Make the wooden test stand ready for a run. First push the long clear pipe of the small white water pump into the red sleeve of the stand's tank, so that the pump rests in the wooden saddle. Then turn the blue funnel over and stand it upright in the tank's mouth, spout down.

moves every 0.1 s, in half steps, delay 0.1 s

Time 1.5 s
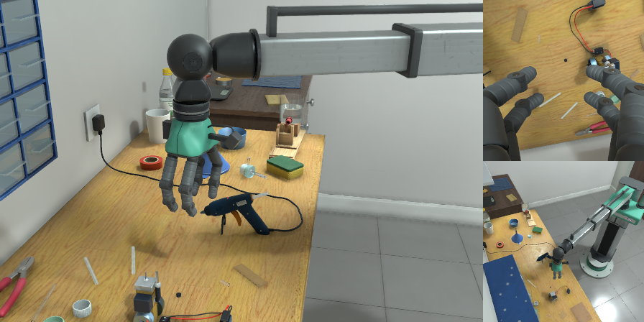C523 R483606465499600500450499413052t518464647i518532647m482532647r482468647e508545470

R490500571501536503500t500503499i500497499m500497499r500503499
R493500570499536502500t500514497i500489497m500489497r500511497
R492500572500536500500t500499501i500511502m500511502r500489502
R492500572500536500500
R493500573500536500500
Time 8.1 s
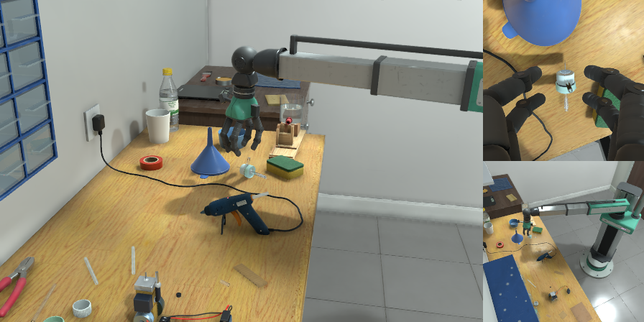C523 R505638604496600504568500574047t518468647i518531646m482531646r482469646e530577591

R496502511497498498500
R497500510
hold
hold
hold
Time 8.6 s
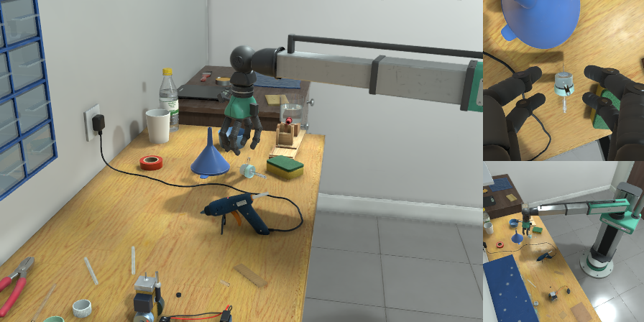C523 R504638606497600502567500574047t518468647i518531646m482531646r482469646e529577594

R498506499
R500518500e500518500
R499534502e502532501
R500546500e500542500
R500552500e500544500
R500548500e500544500
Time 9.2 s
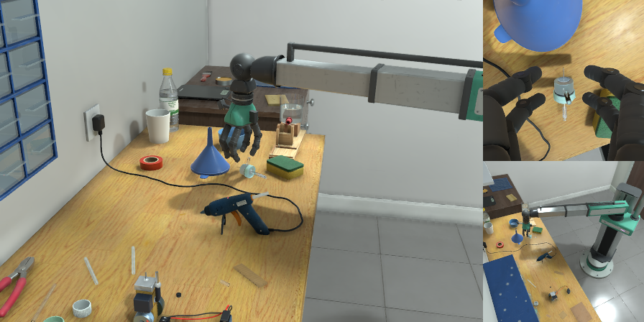C523 R504646606497600502567500574047t518468647i518531646m482531646r482469646e528586594

R500538500e500538500
R500522500e501522498
hold
R500498500
hold
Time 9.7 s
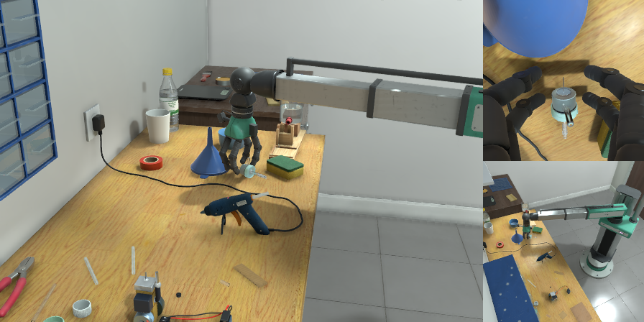C523 R504653606497600502567500574047t518468647i518531646m482531646r482469646e528591594

hold
Rt500502500i500498500m500498500r500502500
Rt500511500i500490500m500490500r500510500
Rt500512500i500489500m500489500r500511500
Rt500510500i500489500m500489500r500511500
Rt500506498i500491498m500491498r500509498
Rt500514494i500479492m500479492r500521492
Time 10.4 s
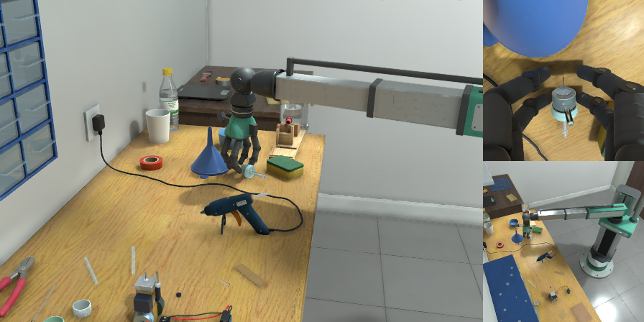C523 R504653606497600502567500574024t518481646i518520646m482522647r482478647e528591594

Rt500521489i500469484m500466483r500534483
Rt500518491m500466483r500534483
Rt500508496i500489494m500470485r500530485
Rt500501500i500499500m500479492r500521492
Rt500494503i500508504m500489497r500511497
Rt500488504i500516506m500498499r500502499
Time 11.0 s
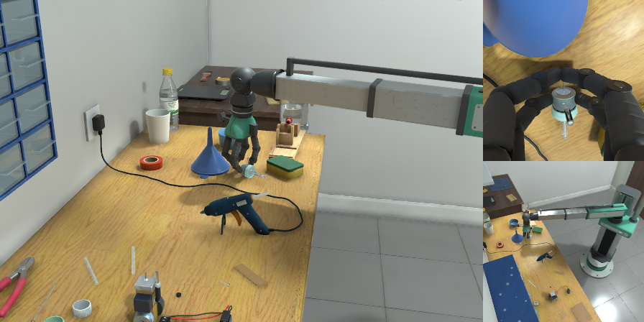C523 R504653606497600502567500574000t518492642i518504640m482520646r482480646e528591594

Rt500490503i500513504m500496498r500504498
Rt500500499i500501500m500488496r500512496
Rt500511495i500485493m500478491r500522491
Rt500520491i500472485m500466483r500534483
Rt500519491i500473485m500462480r500538480
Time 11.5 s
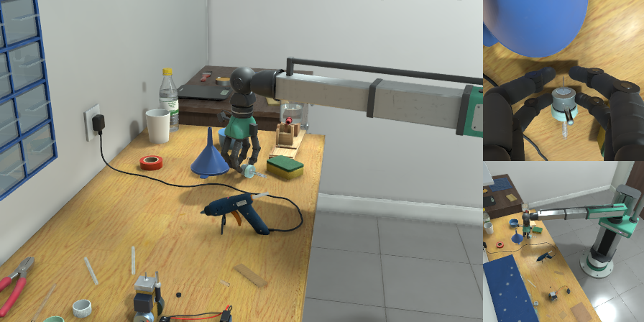C523 R504653606497600502567500574001t518490641i518507641m482520646r482480646e528591594

Rt500510496i500486493m500466483r500534483
R500492500t500503499i500496498m500475489r500525489e500492500
R500478500t500496501i500505502m500485494r500516494e500478500
R500462500t500489503i500514505m500495498r500505498e500464500
R500452500t500488504i500516506m500498500r500502500e502456501
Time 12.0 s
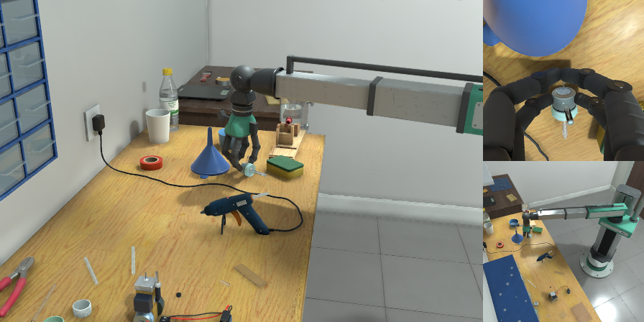C523 R504649606497600502567500574000t518490642i518505640m482520646r482480646e528587594

R500444500t500496501i500506502m500490497r500509497e503456499
R500442500t500511496i500486494m500477491r500523491e503456499
R500444500t500522490i500470484m500464482r500535482e503456499
R500444500t500520490i500473484m500463479r500537479e500456500
R500450500t500510495i500486492m500466482r500534482e500458500
